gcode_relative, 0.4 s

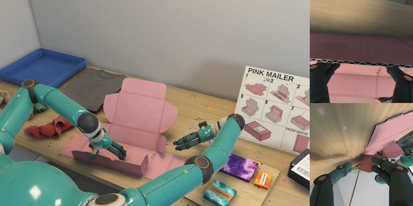R 612 -200 43, -34 82 -46, -91 -16 38, 47, tips 0 -33 146, 12 32 147, -12 31 146. L 454 38 21, 37 1 -93, -12 99 -3, 104, tips 0 61 146, 12 -60 147, -12 -59 147. Base. Camera -320 -630 954, 71 41 -57, 47 -88 -4

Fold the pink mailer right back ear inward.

T1 G91 G1 X1.5 Y0.4 Z-0.6 A0.2 B-0.4 C0.0 S47.3
T2 G91 G1 X0.0 Y0.0 Z0.0 A0.0 B0.0 C0.0 S101.4
T2 M100 (index) 0.0 1.0 0.9
